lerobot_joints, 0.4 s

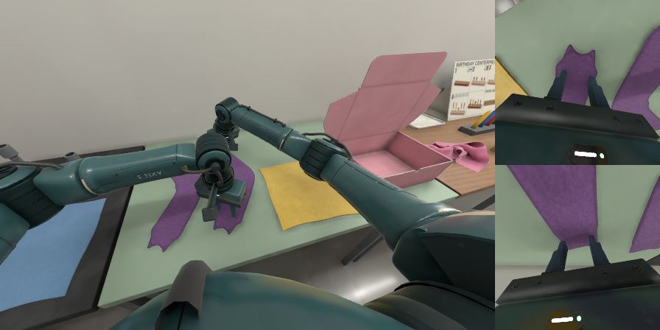R joints 72 11 -62 57 55 -77 16, 663 -66 839, 37 16 -92, -40 92 0, 40. L joints 81 12 -87 104 -101 91 -122, 374 -36 840, 5 -4 -100, 55 83 0, 40. Torso joints 304. Base. Head -16 42. Camera 110 -23 1239, 72 -20 -67, -27 -96 0
{"right_j1.pos": 71.7, "right_j2.pos": 11.3, "right_j3.pos": -62.3, "right_j4.pos": 57.1, "right_j5.pos": 55.2, "right_j6.pos": -76.5, "right_j7.pos": 15.6, "right_grip.pos": 37, "left_j1.pos": 81.2, "left_j2.pos": 11.6, "left_j3.pos": -86.9, "left_j4.pos": 104.0, "left_j5.pos": -101.0, "left_j6.pos": 91.3, "left_j7.pos": -121.8, "left_grip.pos": 36, "t1.pos": 304.5, "forward.pos": 0.0, "left.pos": 0.0, "turn_left.pos": 0.0, "pan.pos": -16.0, "tilt.pos": 41.9}

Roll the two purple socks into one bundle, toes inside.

{"right_j1.pos": 69.3, "right_j2.pos": 11.2, "right_j3.pos": -62.9, "right_j4.pos": 56.7, "right_j5.pos": 53.8, "right_j6.pos": -73.7, "right_j7.pos": 15.1, "right_grip.pos": 37, "left_j1.pos": 78.7, "left_j2.pos": 11.7, "left_j3.pos": -89.4, "left_j4.pos": 103.4, "left_j5.pos": -104.1, "left_j6.pos": 88.8, "left_j7.pos": -122.0, "left_grip.pos": 36, "t1.pos": 304.6, "forward.pos": -0.1, "left.pos": 0.0, "turn_left.pos": 0.0, "pan.pos": -16.0, "tilt.pos": 41.9}
